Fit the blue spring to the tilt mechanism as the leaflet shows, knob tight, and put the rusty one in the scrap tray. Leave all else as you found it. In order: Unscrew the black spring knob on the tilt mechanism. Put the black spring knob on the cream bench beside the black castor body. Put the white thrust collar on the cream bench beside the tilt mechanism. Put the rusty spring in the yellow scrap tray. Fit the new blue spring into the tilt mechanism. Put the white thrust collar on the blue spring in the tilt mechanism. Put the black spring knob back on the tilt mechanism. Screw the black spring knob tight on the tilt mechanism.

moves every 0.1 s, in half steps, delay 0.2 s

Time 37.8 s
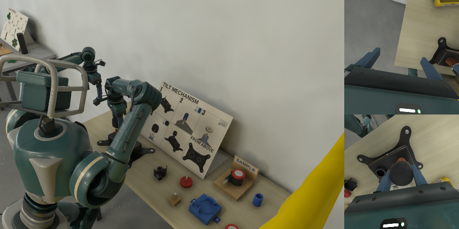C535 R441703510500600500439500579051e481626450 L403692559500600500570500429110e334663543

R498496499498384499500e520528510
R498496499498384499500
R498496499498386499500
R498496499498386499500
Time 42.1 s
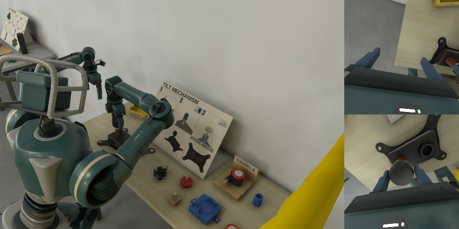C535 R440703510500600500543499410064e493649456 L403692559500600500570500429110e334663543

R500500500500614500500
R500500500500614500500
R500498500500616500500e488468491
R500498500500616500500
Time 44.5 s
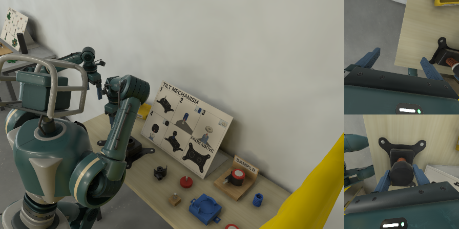C535 R440703510500600500547500588055e470618448 L403692559500600500570500429110e334663543

R501500498500474500490
R501500498500430500490
R501498498500398500500
R500498500500386500500
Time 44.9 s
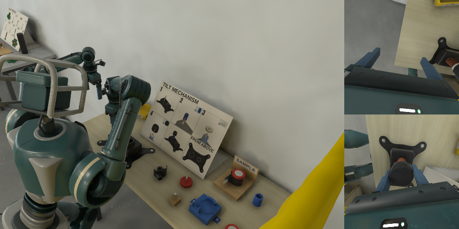C535 R440703510500600500527500596055e473620448 L403692559500600500570500429110e334663543

R500498500500384500500
R500498500500386500500
R498496499500386500500
R498496499500386500500
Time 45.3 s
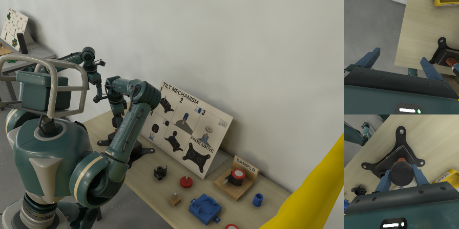C535 R440703510500600500456500590055e479625450 L403692559500600500570500429110e334663543

R498496499501384498500
R498496499501384498500
R498496499500386500500e516526508
R498496499500386500500
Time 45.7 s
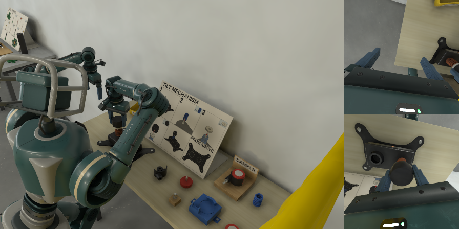C535 R441703510500600500404500527055e486632452 L403692559500600500570500429110e334663543

R498496499501386498500
R498496499501384498500
R498496499501384498500
R498496499501384498500
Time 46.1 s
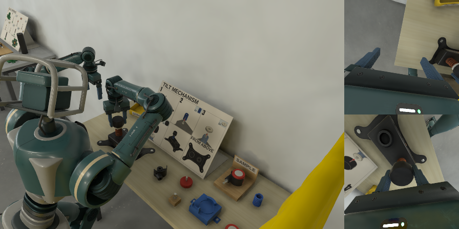C535 R441702510500600500421500438055e490640454 L403692559500600500570500429110e334663543

R496496499500384500500e506520507
R496496499500386500500
R496496499500386500500
R496496499500384500500
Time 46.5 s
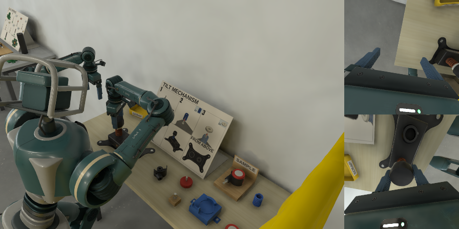C535 R441702510500600500483500401055e492644455 L403692559500600500570500429110e334663543

R496496499500384500500
R496496499500386500500
R496496499500384500500
R496496499500384500500e500512504
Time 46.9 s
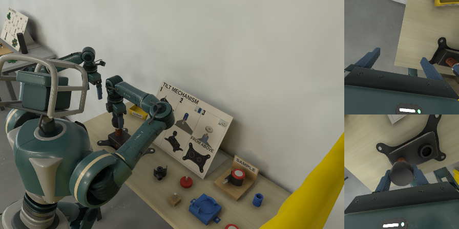C535 R441702510500600500569500428055e494651457 L403692559500600500570500429110e334663543

R496496499500386500500
R496498499500384500500
R496498499500384500500
R496498499500384500500
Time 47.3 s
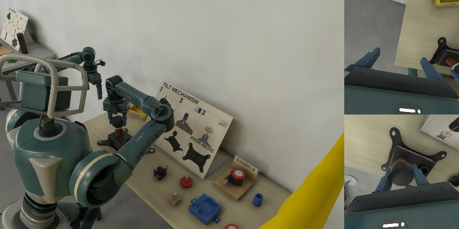C535 R441702510500600500600500493055e494653457 L403692559500600500570500429110e334663543

R496498499500410500500
R496498499500454500500
hold
hold
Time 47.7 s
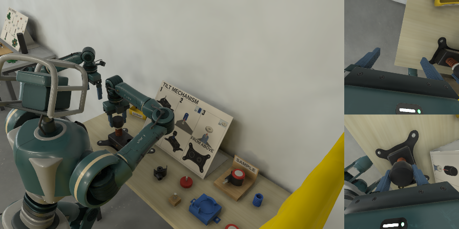C535 R441702510500600500579500561055e494657458 L403692559500600500570500429110e334663543

hold
R496498499500500500514
R496498499500500500509
hold
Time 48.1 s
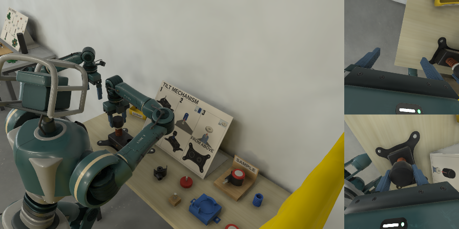C535 R441702510500600500579500562055e494657458 L403692559500600500570500429110e334663543

hold
R500500500500524500500
R500500500500566500500
R500502500500596500500e500482494
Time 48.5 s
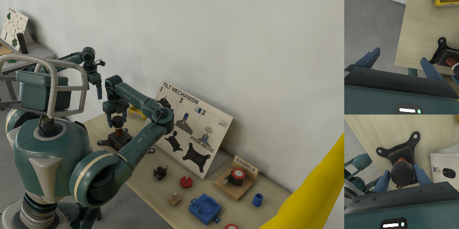C535 R440702510500600500582500557064e494657458 L403692559500600500570500429110e334663543

R500502500500606500500
R501502498500606500500
R500502500500608500500
R502502501500608500500
